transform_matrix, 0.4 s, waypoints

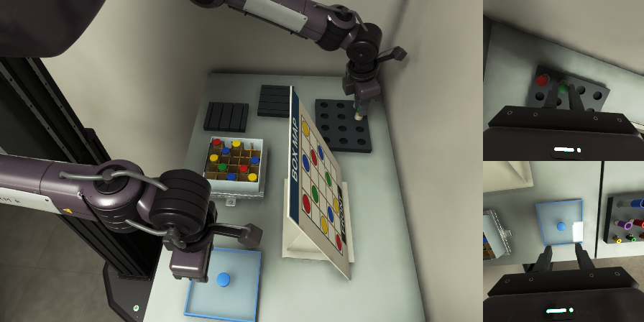R 276 -228 142, -1 0 -100, -1 -100 0, 46. L 608 253 54, 19 5 -98, 24 -97 0, 19. Base. Camera 392 -420 708, -11 58 -80, 99 11 -5
right matrix: 1.000 -0.008 -0.005 0.276 -0.008 -1.000 0.003 -0.228 -0.005 -0.003 -1.000 0.142; gripper: 0.046
left matrix: 0.952 0.238 0.194 0.608 0.233 -0.971 0.049 0.253 0.200 -0.002 -0.980 0.054; gripper: 0.019
base: 0.000 0.000 0.000

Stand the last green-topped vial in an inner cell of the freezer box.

right matrix: 1.000 -0.008 -0.005 0.276 -0.008 -1.000 0.004 -0.228 -0.005 -0.004 -1.000 0.142
left matrix: 0.952 0.238 0.194 0.600 0.233 -0.971 0.048 0.251 0.200 0.000 -0.980 0.110; gripper: 0.015
